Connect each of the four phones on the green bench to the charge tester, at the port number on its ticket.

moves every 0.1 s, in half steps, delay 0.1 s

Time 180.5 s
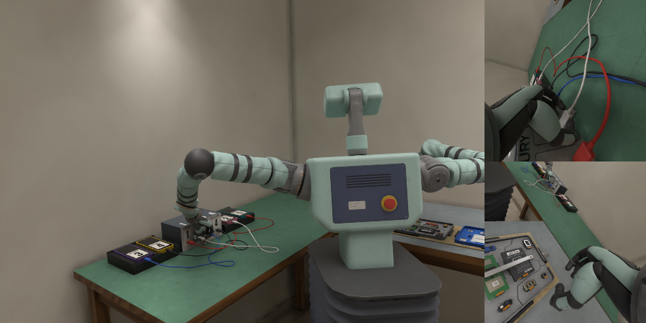C510 R671604643499600495408501538018t514518590i514560592m506537562e723568572 L454631595476595519430497429013t515479590i515443591m505464561e466542520

L506498492507488500500m500500501
L500498500i501505500
Lt500498500i501505500
L497498500t500498500i500505500
Lt500498500i500505500
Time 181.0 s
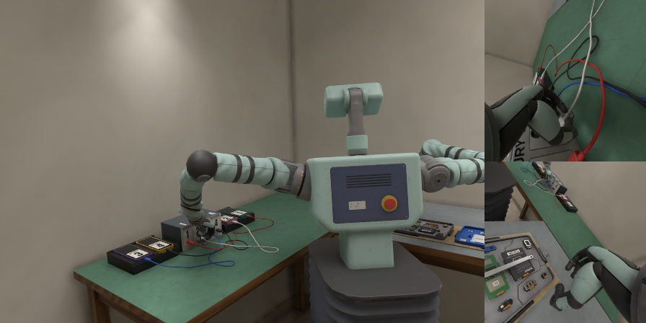C510 R671604643498600495408501538018t514518590i514560592m506537562e723568572 L456631594474594522435499424004t515474590i515451592m505463562e468543515

Lt500497500i500505500
Lt500497500i501505500
L498496499t500496500i500501500
L496494499t500500499i500501500
L493496503t500493497i501507496m500500499
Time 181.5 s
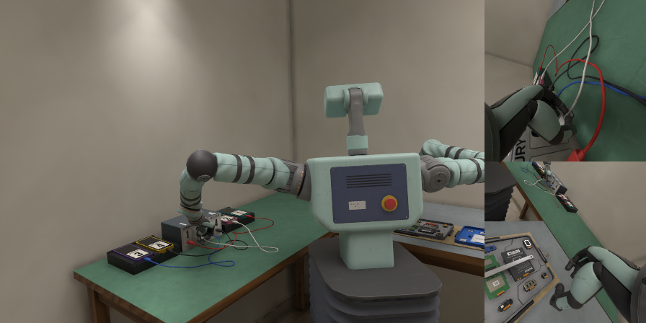C510 R671604642498600495408501538018t514518590i514560592m506537562e723568572 L455631594474594522435500424000t515471591i516455592m505463562e468543515

L492498504t501487493i503514491m500500497
L488498506t502483490i504516488
L484498508t502483490i504516488m500500497
L484500508m500500497
L481498509502498501500
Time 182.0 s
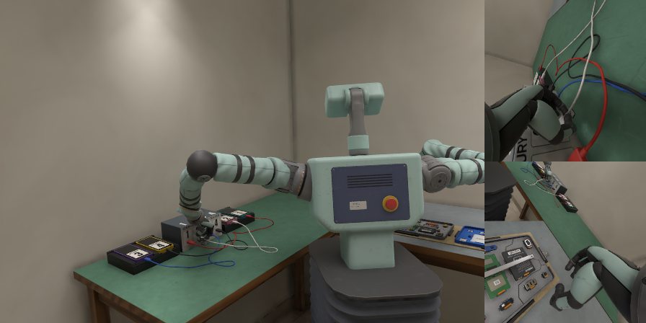C510 R672604642498600495408500538018t514518590i514560592m506537562e723568572 L455631594474594521435499424000t516469589i516457591m506463559e468543516

L480498510m500500497
L479500512
hold
Li503515489m500500498
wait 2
L485498507t500488494i502512493m500499498
